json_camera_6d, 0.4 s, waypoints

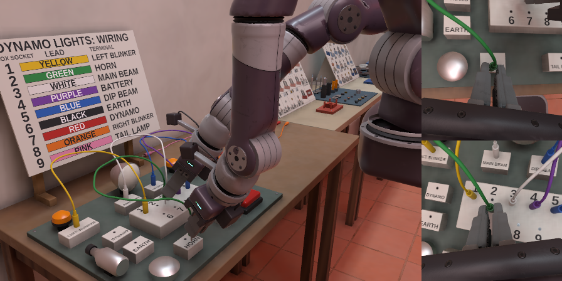R -87 106 820, -56 71 42, 27 -32 91, 10. L -27 158 697, -39 63 67, 72 -24 65, 11. Base. Camera 468, 0 -94 -34
{"right": {"position": [-0.087, 0.106, 0.820], "rotation": [-0.781, -0.625, 0.015, 0.272, -0.319, 0.908], "gripper": 0.010}, "left": {"position": [-0.027, 0.158, 0.697], "rotation": [-0.575, -0.736, 0.356, 0.717, -0.245, 0.653], "gripper": 0.011}, "base": [0.000, 0.000, 0.000]}

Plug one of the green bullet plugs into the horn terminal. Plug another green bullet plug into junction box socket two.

{"right": {"position": [-0.086, 0.106, 0.822], "rotation": [-0.780, -0.625, 0.015, 0.273, -0.319, 0.908], "gripper": 0.000}, "left": {"position": [-0.026, 0.157, 0.699], "rotation": [-0.575, -0.737, 0.356, 0.717, -0.245, 0.653], "gripper": 0.000}, "base": [0.000, 0.000, 0.000]}
